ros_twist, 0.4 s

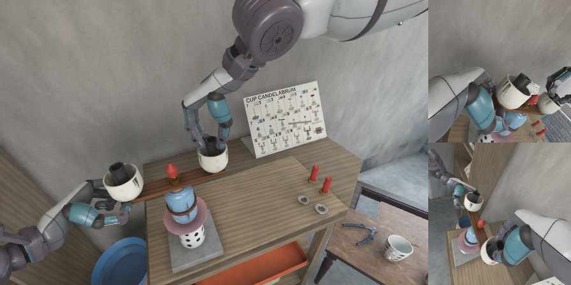R 689 -40 393, -5 -1 -100, 90 43 -5, 21, tips 21 36 153, 33 79 154, 8 77 154. L 748 166 291, -25 -89 -37, -96 27 -1, 19, tips 24 -30 134, 25 -84 136, 9 -55 78. Camera 374 142 652, 69 -41 -59, -57 -82 -10

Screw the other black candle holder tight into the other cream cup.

right_twist: {linear: {x: -0.001, y: -0.001, z: 0.000}, angular: {x: -0.05, y: -0.02, z: -1.47}}
right_gripper: {position: 0.006}
right_thumb: {thumb_x: 0.000, thumb_y: 0.000, thumb_z: 0.000}
right_index: {index_x: 0.000, index_y: 0.000, index_z: 0.000}
right_middle: {middle_x: 0.000, middle_y: 0.000, middle_z: 0.000}
left_twist: {linear: {x: 0.000, y: 0.000, z: 0.000}, angular: {x: 0.00, y: 0.00, z: 0.00}}
left_gripper: {position: 0.005}
left_thumb: {thumb_x: -0.003, thumb_y: -0.002, thumb_z: -0.002}
left_index: {index_x: 0.000, index_y: 0.000, index_z: 0.000}
left_middle: {middle_x: 0.000, middle_y: 0.000, middle_z: 0.000}
